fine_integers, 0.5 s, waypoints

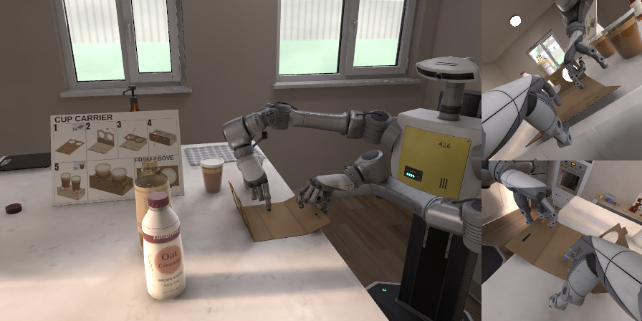R 632 -253 22, -28 0 -96, 37 92 -11, 53, tips 11 3 134, 16 98 136, 7 47 81, -11 43 71. L 580 -109 26, 44 -17 -88, -82 33 -47, 22, tips 15 -24 122, 17 -77 124, 7 -47 80, -11 -44 71. Base. Camera 1289 545 540, -54 -76 -35, -81 58 -1
63191,-25299,2247,-5681,-28075,808,5315,1084,320,13384,1619,9798,13573,671,4713,8068,-1077,4326,7122,58021,-10926,2596,-15762,23241,-5777,2207,1525,-2358,12218,1727,-7687,12353,685,-4683,8014,-1056,-4357,7134,0,0,0

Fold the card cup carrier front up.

63127,-25358,1542,-5742,-27956,1174,5474,1098,310,13383,1447,10116,13568,671,4714,8091,-1078,4305,7110,61366,-12209,6453,-15693,23294,-5794,2085,1514,-2579,12198,1746,-7721,12342,684,-4757,8005,-1056,-4277,7120,25,18,1
